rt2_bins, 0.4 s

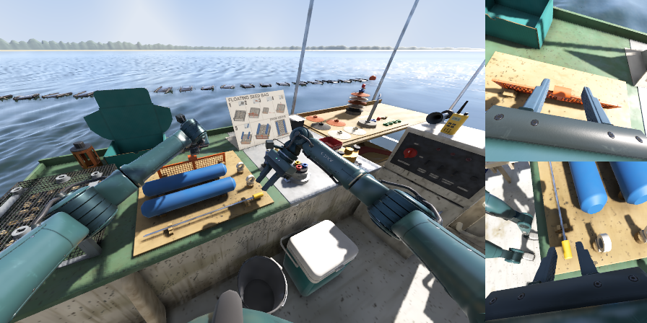R 550 -107 81, -17 60 -78, 93 35 7, 34. L 716 167 143, 69 27 -67, 37 -93 0, 56. Base. Head -4 35. Camera 117 -6 484, 82 -6 -57, -7 -100 0

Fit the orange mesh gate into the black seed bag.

0 125 135 99 128 128 128 177 133 132 98 128 126 126 125 128 128 128 128 128
